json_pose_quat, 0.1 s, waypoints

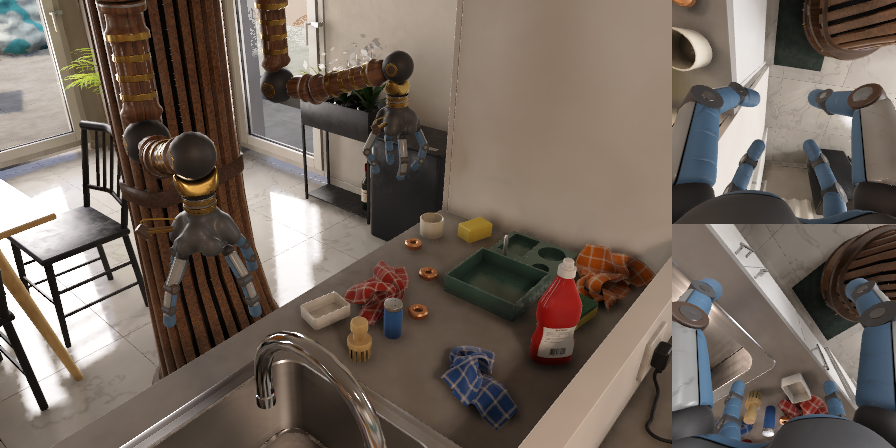R 450 -419 1039, 0 0 -100, 0 100 0, 195, tips 0 -110 179, 109 0 179, 0 109 179, -109 0 179. L 440 301 1039, 0 0 -100, -71 -71 0, 91, tips 0 56 179, 55 0 178, 0 -55 178, -55 0 179. Base. Camera 1197 -1022 1686, -52 71 -48, 81 58 -3
{"right": {"position": [0.450, -0.419, 1.039], "rotation": [0.001, 0.000, -1.000, -0.001], "gripper": 0.195, "thumb": [0.000, -0.110, 0.179], "index": [0.109, 0.000, 0.179], "middle": [0.000, 0.109, 0.179], "ring": [-0.109, 0.000, 0.179]}, "left": {"position": [0.440, 0.301, 1.039], "rotation": [0.000, -0.924, 0.382, 0.001], "gripper": 0.091, "thumb": [0.000, 0.056, 0.179], "index": [0.055, 0.000, 0.178], "middle": [0.000, -0.055, 0.178], "ring": [-0.055, 0.000, 0.179]}, "base": [0.000, 0.000, 0.000]}

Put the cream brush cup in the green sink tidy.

{"right": {"position": [0.449, -0.419, 1.039]}, "left": {"position": [0.439, 0.301, 1.039], "gripper": 0.092, "thumb": [0.000, 0.056, 0.178], "index": [0.056, 0.000, 0.179], "middle": [0.000, -0.056, 0.179], "ring": [-0.056, 0.000, 0.179]}, "base": [0.000, 0.000, -0.026]}
